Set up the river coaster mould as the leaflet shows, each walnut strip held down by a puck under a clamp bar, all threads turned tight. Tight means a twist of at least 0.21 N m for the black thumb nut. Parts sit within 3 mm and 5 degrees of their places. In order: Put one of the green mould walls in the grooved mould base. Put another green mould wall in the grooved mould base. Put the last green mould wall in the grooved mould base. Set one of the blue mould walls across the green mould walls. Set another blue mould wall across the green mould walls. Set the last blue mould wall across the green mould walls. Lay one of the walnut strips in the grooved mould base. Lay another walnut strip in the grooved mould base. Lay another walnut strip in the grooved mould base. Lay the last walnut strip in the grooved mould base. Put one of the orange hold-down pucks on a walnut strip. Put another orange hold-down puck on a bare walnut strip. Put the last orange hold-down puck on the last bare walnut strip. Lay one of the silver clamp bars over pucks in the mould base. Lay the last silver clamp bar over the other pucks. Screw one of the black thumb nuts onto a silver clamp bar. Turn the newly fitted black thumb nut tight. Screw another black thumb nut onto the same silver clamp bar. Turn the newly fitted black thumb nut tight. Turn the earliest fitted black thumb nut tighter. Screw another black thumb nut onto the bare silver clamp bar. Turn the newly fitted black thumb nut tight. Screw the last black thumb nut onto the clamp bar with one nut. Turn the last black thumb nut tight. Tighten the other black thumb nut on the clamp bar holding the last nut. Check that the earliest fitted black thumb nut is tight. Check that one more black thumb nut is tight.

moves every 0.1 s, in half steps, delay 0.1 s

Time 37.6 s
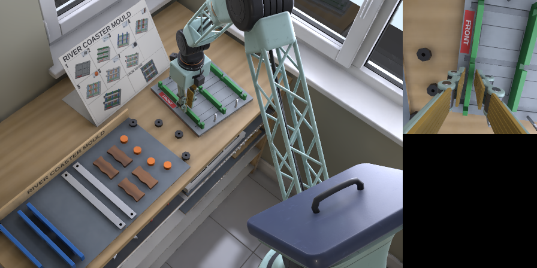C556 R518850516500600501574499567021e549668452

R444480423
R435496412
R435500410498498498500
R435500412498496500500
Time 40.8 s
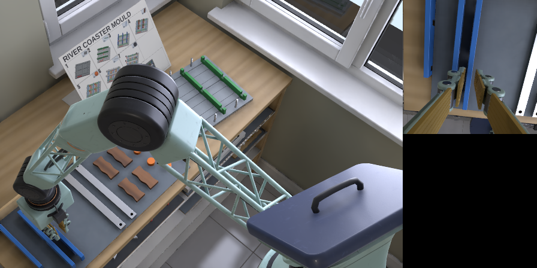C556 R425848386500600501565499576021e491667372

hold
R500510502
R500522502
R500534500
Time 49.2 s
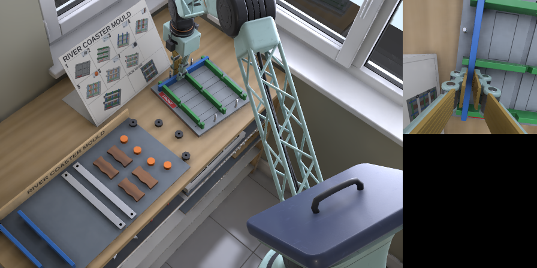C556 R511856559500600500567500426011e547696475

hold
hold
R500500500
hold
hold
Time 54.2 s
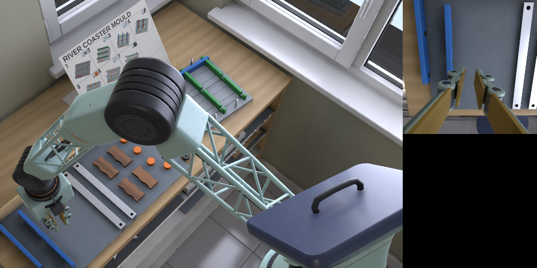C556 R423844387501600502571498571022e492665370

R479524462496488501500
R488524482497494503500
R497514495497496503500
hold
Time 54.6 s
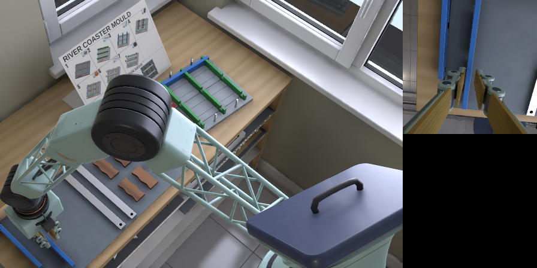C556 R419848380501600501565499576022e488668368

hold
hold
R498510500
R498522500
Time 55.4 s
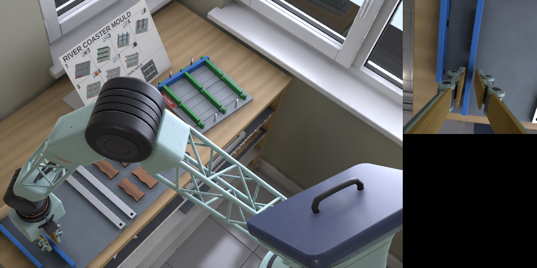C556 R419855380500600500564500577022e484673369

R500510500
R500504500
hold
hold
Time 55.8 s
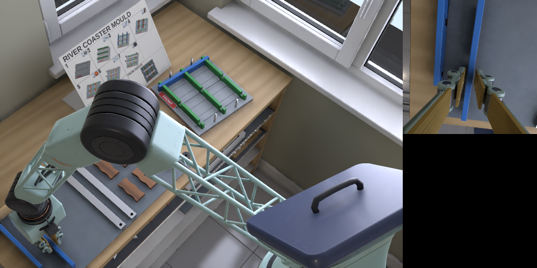C556 R419857380500600500564500577022e483674369

R500500500500500500479
hold
hold
hold
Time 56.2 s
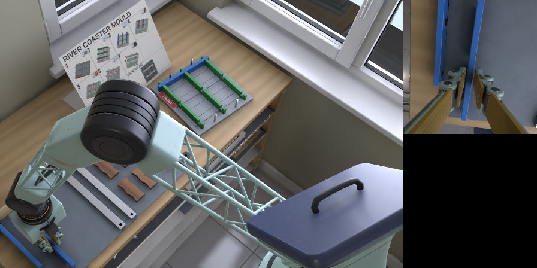C556 R419857380500600500564500577012e483674369

hold
hold
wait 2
R500486502500504500500
R504470507500506500500
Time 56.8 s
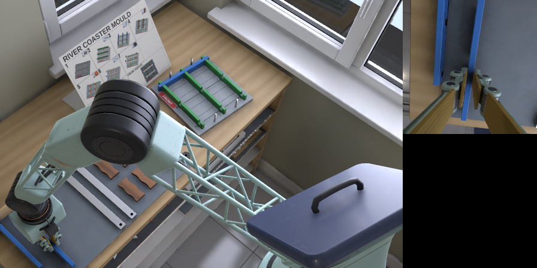C556 R419857380500600500564500576011e484673369

R518452525500512500500
R533444546500520500500
R550450569500526500500
R558466583500526498500
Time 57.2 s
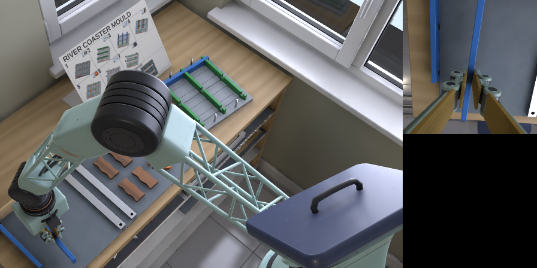C556 R424847386499600500573501569011e493665374

R563484590499526496500
R564490592502528498500
R566496592502528498500
R566500592503528497500
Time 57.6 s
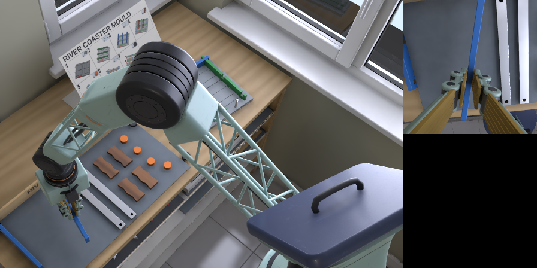C556 R437844405499600499585502553011e501661386

R566500594503528497500
R564500592503528497500
R566500592502526498500
R564502592502526498500
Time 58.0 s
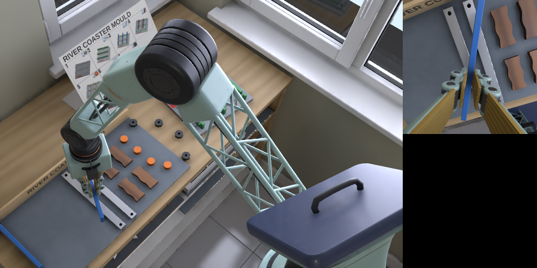C556 R451843425499600499594502534011e509659399

R564500594503528497500
R564500594503528497500
R566500592503528497500
R566500592503526497500
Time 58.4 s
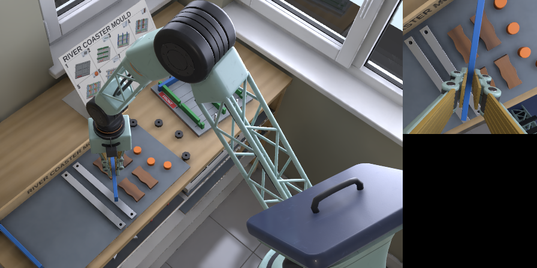C556 R463843442499600498599502517011e515659408

R566500592503526497500
R566502594503528497500
R566502594503528497500
R564500594503528497500
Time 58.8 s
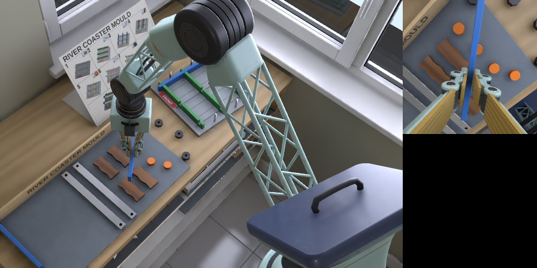C556 R478844464499600498600501494011e526659424

R564500592503528497500
R564502592503526497500
R564500594503526497500
R566500594503528497500
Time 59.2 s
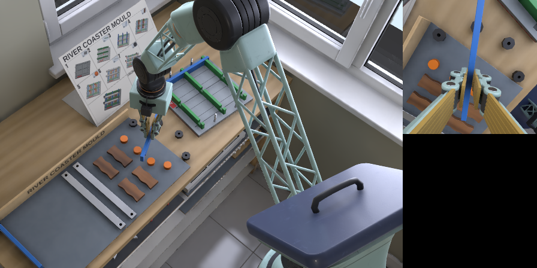C556 R492844483499600499597501474011e535661435

R566500594503528497500
R564502594503528497500
R564500594503528497500
R564500594503526497500
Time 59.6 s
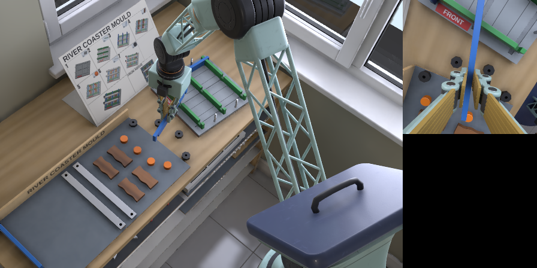C556 R504844501499600498590500457011e542664443

R564500594504526499500
R564502594504528499500
R563502588503526497500
R558500583503524497500
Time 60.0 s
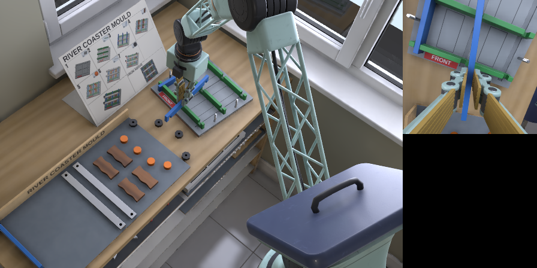C556 R517844520499600498580500440011e552668454

R546504569503520497500
R538508557504516499500
R524512535504512499500
R513514522504508499500
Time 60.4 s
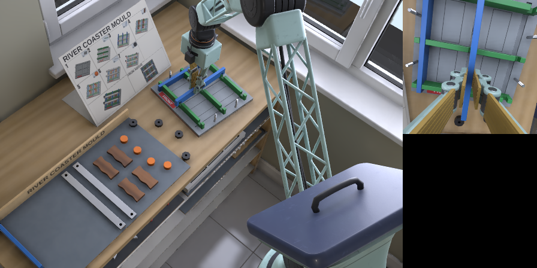C556 R529845536499600498569499428011e559674463

hold
R500502502
hold
hold
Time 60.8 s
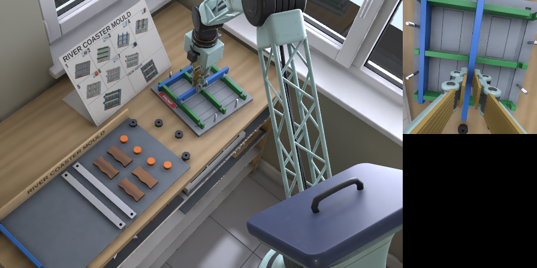C556 R530846538499600500567500426011e559675463

hold
R498504500
R498510500
R500512500
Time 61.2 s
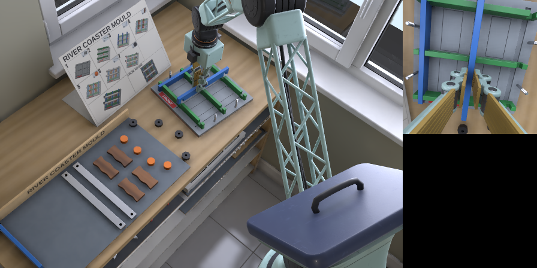C556 R530847538500600500567500426011e559675463

R500510500
R500510500
R500512502
R500512500
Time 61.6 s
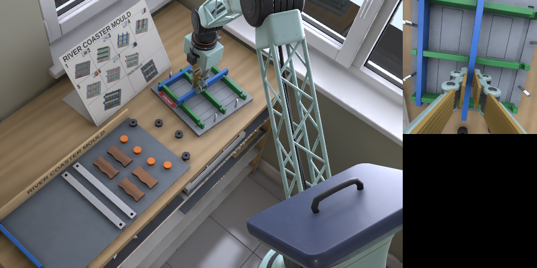C556 R530849538500600500567500426011e558676465

R500512500
R500512500
R500512500
R500510500
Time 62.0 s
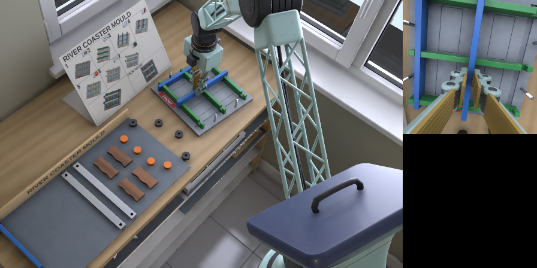C556 R530852538500600500567500426011e558678466

R500510500
R500510500
R500512500
R500510500
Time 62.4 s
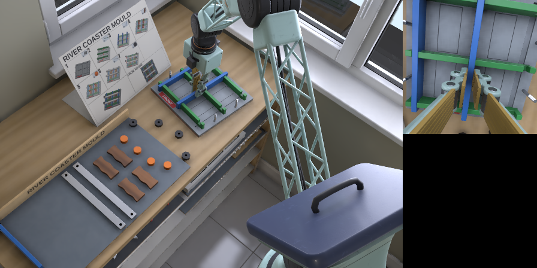C556 R530854538500600500567500426011e557679467

R500510500
R500508500
hold
R500504500500500500500
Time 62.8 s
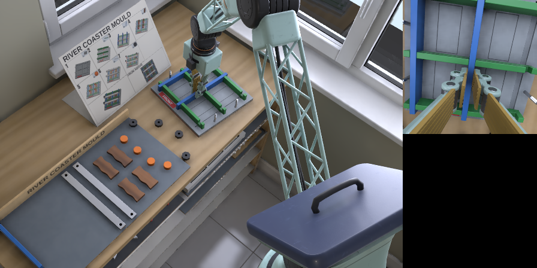C556 R530856538500600500567500426011e557680468

hold
R500500500
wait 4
R500500500500500500510
hold
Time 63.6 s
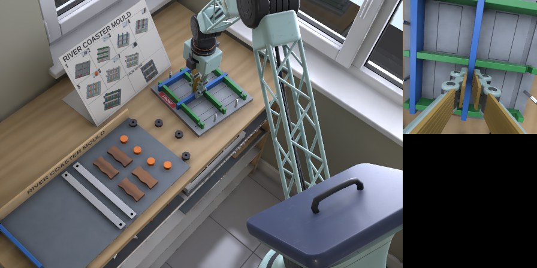C556 R530856538500600500567500426011e557680468

hold
hold
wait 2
R500486500
R497472497500498500500
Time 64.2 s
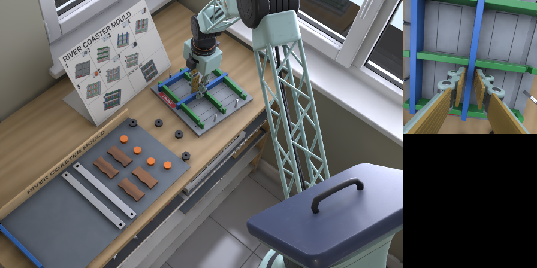C556 R530856538500600500567500426022e557680467

R483462479500492500500
R464464459500486500500
R444476435500480500500
R432490419500474500500
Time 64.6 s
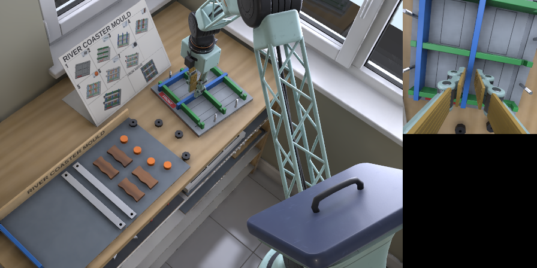C556 R525848532499600500572501431022e554673460

R425500412500472498500
R425500412498474498500
R425498412496474501500
R425500412496474501500
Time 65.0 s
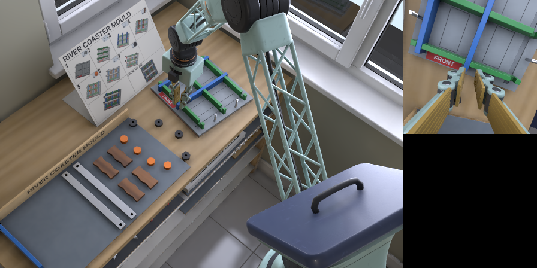C556 R509848513500600501584500446022e543669449

R425500412498474500500
R425500412498474500500
R427498412497472503500
R425500414497472503500
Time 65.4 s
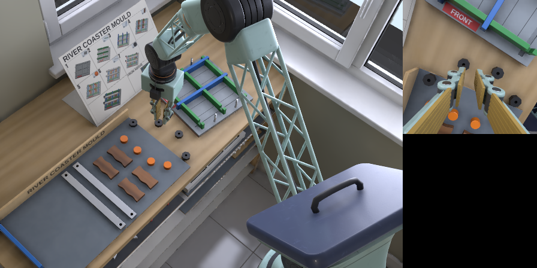C556 R495848497501600502592500462022e535667441

R427500412496474501500
R425500412496474501500
R425500412496474501500
R425500412497474503500
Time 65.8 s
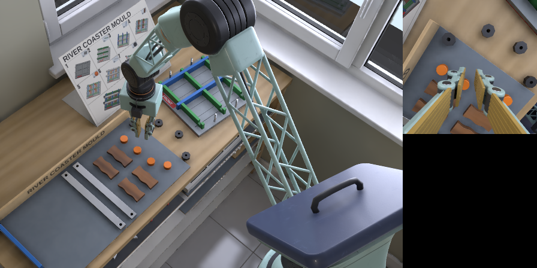C556 R478848476501600502599499483022e522665427

R425502412497474503500
R425500412497474503500
R425500412497474503500
R425500412496474501500
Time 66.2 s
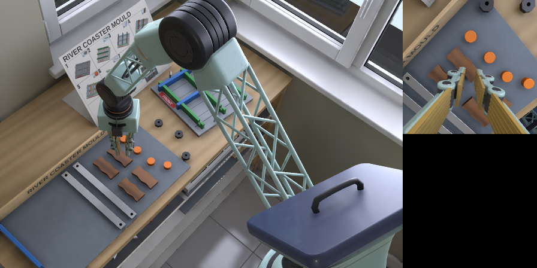C556 R462848458501600501600499503022e512665416

R425500414496472501500
R423500413497472503500
R425500412497474503500
R425500412497474503500
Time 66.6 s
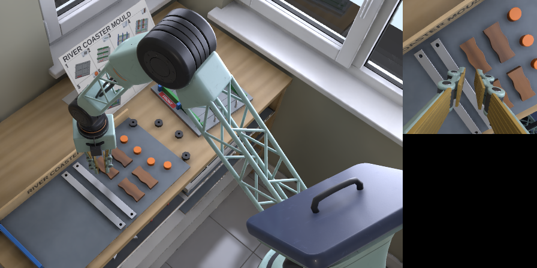C556 R446847439501600501597499523022e503666404

R425502412497474503500
R425500412498474502500
R423500415498474502500
R423500413497474503500
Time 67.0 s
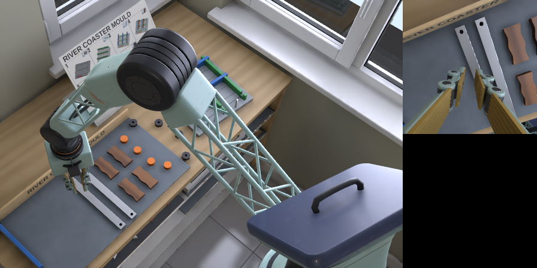C556 R433848423501600501592499539022e496668394

R425500412497474503500
R425502412497472503500
R425502412498472502500
R425500414498474502500
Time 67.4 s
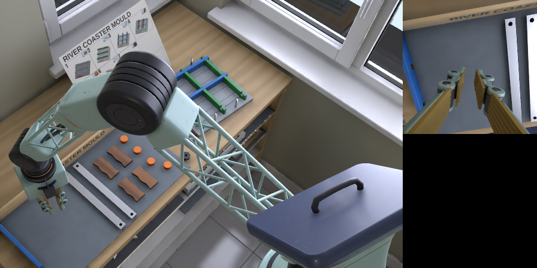C556 R417848404501600501583499556022e488672382

R426500416497474503500
R431502421497476503500
R442504433497480503500
R456506449498484502500
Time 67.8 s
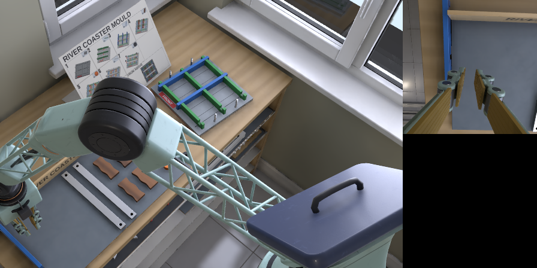C556 R400848384501600501569499572022e479679369

R470512468498490502500
R483514481498494502500
R492510494
hold
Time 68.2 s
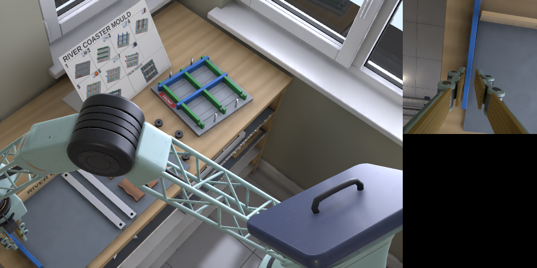C556 R395850378501600501564498577022e476682366

R500498502498500502500
hold
R500502500498500502500
R500508500495500503500
